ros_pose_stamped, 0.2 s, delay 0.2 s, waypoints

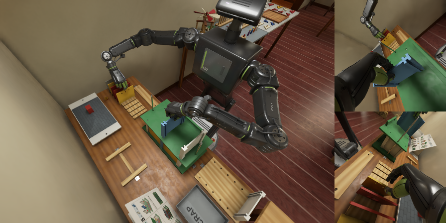R 434 -457 151, -1 1 -100, 7 100 1, 16, tips 15 31 125, 23 62 125, 6 63 125, -10 40 66, -21 39 60. L 425 24 285, 13 -1 -99, 6 100 0, 1, tips 15 -38 124, 24 -54 125, 6 -54 125, -10 -42 56, -22 -42 51. Base. Camera 760 285 939, -42 -39 -82, -72 70 4
right_pose: {position: {x: 0.4340, y: -0.4573, z: 0.1513}, orientation: {x: -0.035, y: -0.999, z: -0.005, w: 0.006}}
right_gripper: {position: 0.0165}
right_thumb: {thumb_x: 0.0149, thumb_y: 0.0310, thumb_z: 0.1245}
right_index: {index_x: 0.0234, index_y: 0.0622, index_z: 0.1255}
right_middle: {middle_x: 0.0062, middle_y: 0.0628, middle_z: 0.1252}
right_ring: {ring_x: -0.0098, ring_y: 0.0403, ring_z: 0.0658}
right_little: {little_x: -0.0214, little_y: 0.0391, little_z: 0.0595}
left_pose: {position: {x: 0.4254, y: 0.0242, z: 0.2847}, orientation: {x: 0.031, y: 0.997, z: -0.004, w: 0.065}}
left_gripper: {position: 0.0014}
left_thumb: {thumb_x: 0.0152, thumb_y: -0.0379, thumb_z: 0.1241}
left_index: {index_x: 0.0240, index_y: -0.0544, index_z: 0.1253}
left_middle: {middle_x: 0.0063, middle_y: -0.0543, middle_z: 0.1251}
left_ring: {ring_x: -0.0104, ring_y: -0.0420, ring_z: 0.0562}
left_little: {little_x: -0.0219, little_y: -0.0416, little_z: 0.0508}
base: {forward: 0.0000, left: 0.0000, turn_left: 0.000}

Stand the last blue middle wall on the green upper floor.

right_gripper: {position: 0.0167}
right_thumb: {thumb_x: 0.0150, thumb_y: 0.0306, thumb_z: 0.1244}
right_index: {index_x: 0.0234, index_y: 0.0624, index_z: 0.1255}
right_middle: {middle_x: 0.0062, middle_y: 0.0629, middle_z: 0.1254}
right_ring: {ring_x: -0.0097, ring_y: 0.0405, ring_z: 0.0656}
right_little: {little_x: -0.0215, little_y: 0.0393, little_z: 0.0589}
left_pose: {position: {x: 0.4250, y: 0.0254, z: 0.2847}, orientation: {x: 0.030, y: 0.997, z: -0.010, w: 0.067}}
left_gripper: {position: 0.0000}
left_thumb: {thumb_x: 0.0162, thumb_y: -0.0505, thumb_z: 0.1195}
left_index: {index_x: 0.0222, index_y: -0.0476, index_z: 0.1225}
left_middle: {middle_x: 0.0059, middle_y: -0.0484, middle_z: 0.1224}
left_ring: {ring_x: -0.0102, ring_y: -0.0419, ring_z: 0.0564}
left_little: {little_x: -0.0213, little_y: -0.0411, little_z: 0.0516}
base: {forward: -0.0008, left: 0.0004, turn_left: 0.000}
